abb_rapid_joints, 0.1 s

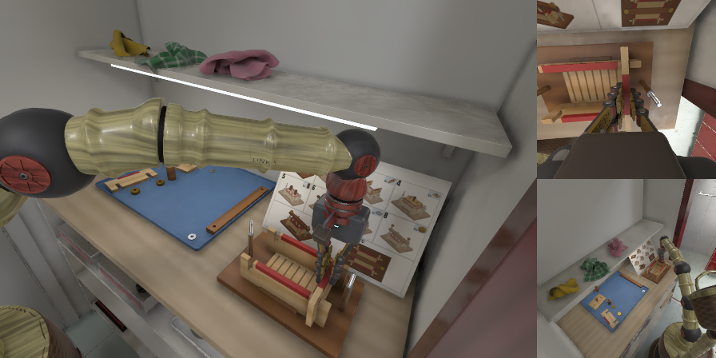R joints 35 34 16 47 -2 80 -44, 644 -441 106, 0 -5 -100, 17 -98 5, 11. Torso joints 16. Base. Camera 278 -572 554, 64 56 -52, 69 -72 6
MoveAbsJ [34.9,34.4,16.2,47.1,-2.3,80.0,-44.4], vmax, fine, tool0;
g_MoveTo 10.9;
Set_torso [15.9];
Set_base [0.0,0.0,0.0];

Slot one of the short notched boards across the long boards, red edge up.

MoveAbsJ [35.0,34.5,16.6,47.4,-2.2,79.3,-44.5], vmax, fine, tool0;
g_MoveTo 0.4;
